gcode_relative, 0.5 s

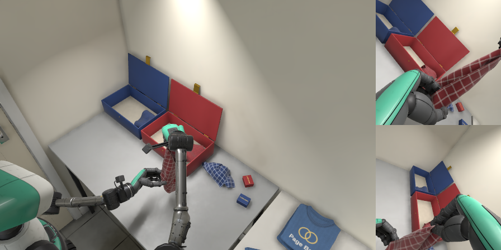R 595 -74 362, 11 17 -98, 52 83 20, 0, tips 14 41 125, 22 49 125, 4 48 126, -13 47 122, -27 49 109. L 548 -76 190, 69 -69 -21, -69 -72 10, 24, tips 15 -27 124, 21 -65 126, 4 -65 126, -12 -66 122, -28 -70 109. Base. Camera 135 -602 1205, 50 47 -73, 67 -74 -1

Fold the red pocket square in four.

T2 G91 G1 X0.6 Y-0.5 Z-0.2 A0.0 B0.0 C0.0 S3.8
T2 M100 (thumb) 0.2 -7.6 0.0
T2 M100 (index) 0.0 9.9 0.2
T2 M100 (middle) 0.0 9.5 0.1
T2 M100 (ring) 0.0 7.2 -0.6
T2 M100 (little) -0.1 8.9 0.0
